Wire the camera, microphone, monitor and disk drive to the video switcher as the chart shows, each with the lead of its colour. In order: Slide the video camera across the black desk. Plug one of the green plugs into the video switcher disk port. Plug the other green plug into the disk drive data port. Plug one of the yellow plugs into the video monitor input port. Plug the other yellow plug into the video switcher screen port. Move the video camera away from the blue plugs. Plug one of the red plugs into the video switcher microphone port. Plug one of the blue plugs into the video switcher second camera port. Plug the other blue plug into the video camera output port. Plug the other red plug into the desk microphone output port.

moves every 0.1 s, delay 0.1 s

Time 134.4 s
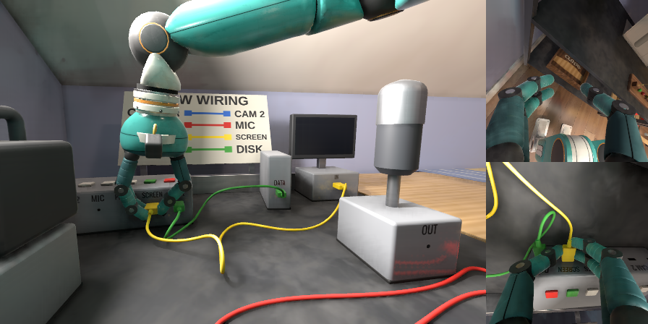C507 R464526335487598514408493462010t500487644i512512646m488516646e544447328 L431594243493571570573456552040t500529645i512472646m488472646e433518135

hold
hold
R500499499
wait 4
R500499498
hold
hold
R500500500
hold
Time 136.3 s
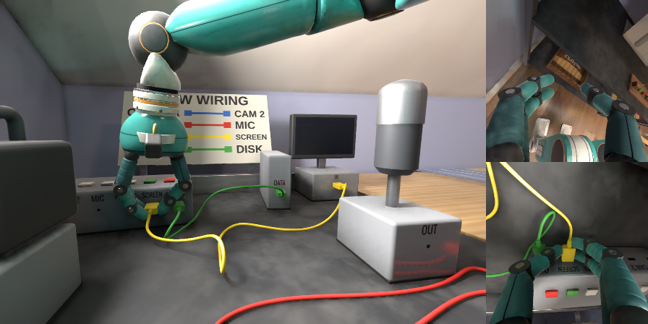C507 R464526335486598514408493462013t500485644i512513645m488517647e544447328 L431594243493571570573456552040t500529645i512472646m488472646e433518135

Rt500491502i500509501m500504500
Rt500492502i500505501m500502500
Rt500492501i500501500
R502497498t500491501i500501500m500501500
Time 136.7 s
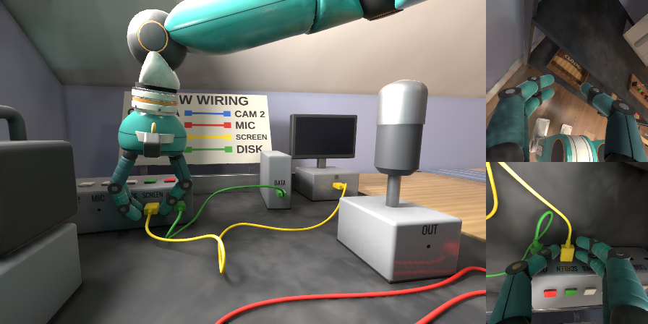C507 R464526335486598514408492461024t500481645i512522647m488521647e543447328 L431594243493571570573456552040t500529645i512472646m488472646e433518135

R503486492t500491501i500500499
R502478486t500488501i500504500m500505500
R498480482t500492500
R495487485t500499500
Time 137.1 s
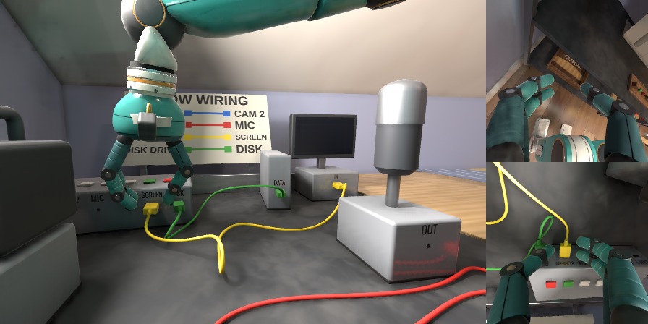C507 R464519331486598514408493462036t500470646i512523646m488523647e544444327 L431594243493571570573456552040t500529645i512472646m488472646e433518135

R496494492t500504500
Rt500505500
hold
hold
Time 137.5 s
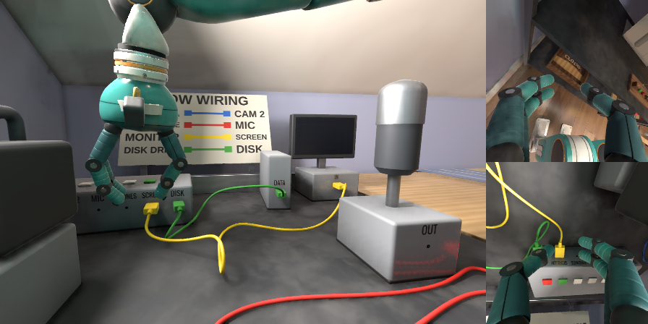C507 R463517327486598514408493462036t500473646i512526647m488526647e543442326 L431594243493571570573456552040t500529645i512472646m488472646e433518135

hold
hold
R500501501
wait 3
R496490501501503502500t500495500i500505500m500505500
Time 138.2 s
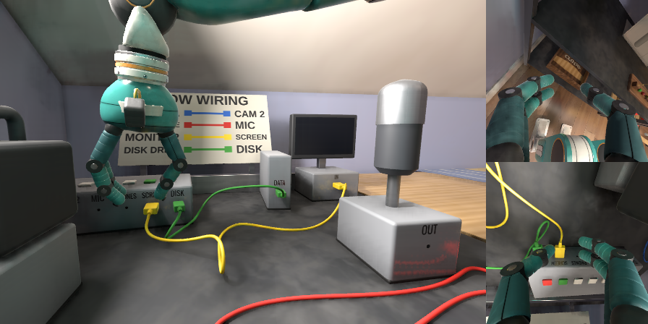C507 R463517328486598514408493462036t500473646i512526647m488526647e543442327 L431594243493571570573456552040t500529645i512472646m488472646e433518135

R491477501502506505500t500496500i500504500m500504500
R485464496505510509500t500489500i500512500m500511500e500478492
R481457488507512511500t500497500i500503500m500503500e497472489
R480455479507512511500t500491500i500510500m500509500e492472487
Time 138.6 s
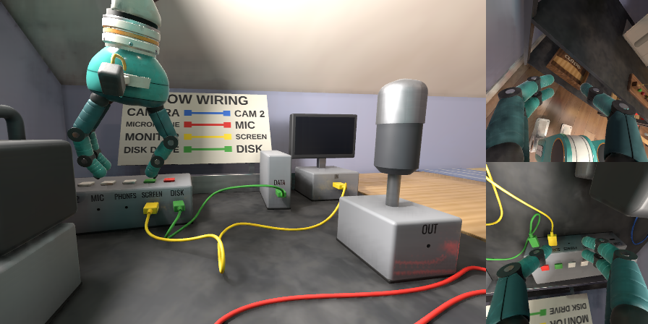C507 R458506327479596521405486471050t500466646i512533647m488533647e543437325 L431594243493571570573456552040t500529645i512472646m488472646e433517135

R481458471505510509500t500497500i500503500m500503500e488473485
R484468461503508504500t500489500i500511500m500511500e480475483
R487477453501505499500t500483500i500517500m500517500e473478481
R490489448500502493500t500479500i500521500m500521500e465481478
